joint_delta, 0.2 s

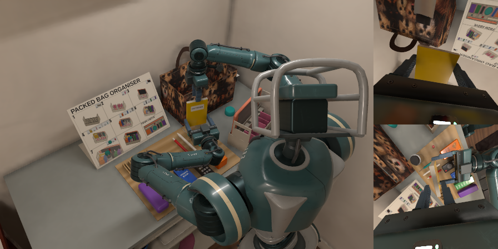R joints 102 16 -84 73 98 -103 -16, 515 -58 334, 0 -1 -100, -96 27 -1, 28. L joints 72 13 -111 106 -26 -84 109, 507 -59 205, 96 -28 0, 28 96 -1, 89. Torso joints 433. Base. Camera -213 490 1102, 58 -40 -72, -56 -83 1

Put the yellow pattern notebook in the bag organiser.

R473514494527486521513500 L500500500501499499500490 B500500500
